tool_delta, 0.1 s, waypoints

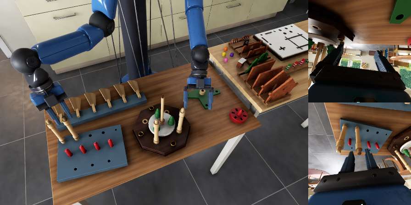R -328 601 396, 21 94 -26, 79 -1 61, 33. L 184 708 523, -4 64 -77, 100 1 -5, 94. Base. Camera 1512, -1 79 61, 100 1 0

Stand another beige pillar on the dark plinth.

R501500504500500500467 L500500500499501500500 B500499500
